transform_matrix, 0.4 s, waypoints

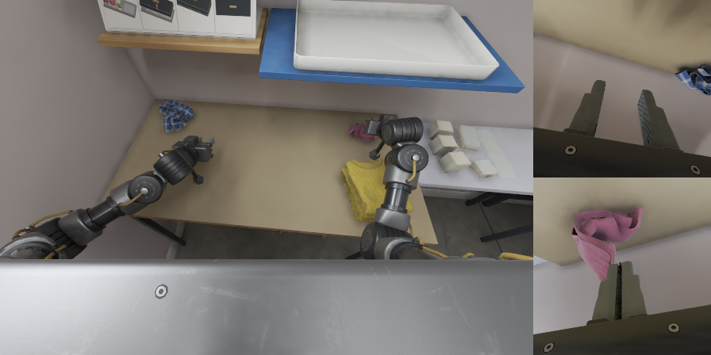R 650 -388 883, 72 -10 -69, 17 98 3, 3. L 586 215 886, 85 -15 -50, 13 99 -7, 36. Base. Head 0 60. Camera 117 0 1442, 50 0 -87, 0 -100 0
right matrix: -0.674 0.171 0.719 0.650 0.139 0.985 -0.104 -0.388 -0.726 0.030 -0.687 0.883; gripper: 0.003
left matrix: -0.505 0.127 0.854 0.586 0.000 0.989 -0.147 0.215 -0.863 -0.074 -0.499 0.886; gripper: 0.036
base: 0.000 0.000 0.000
head: 0.001 1.048

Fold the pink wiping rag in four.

right matrix: -0.612 0.119 0.782 0.650 0.118 0.991 -0.058 -0.343 -0.782 0.057 -0.621 0.896; gripper: 0.005
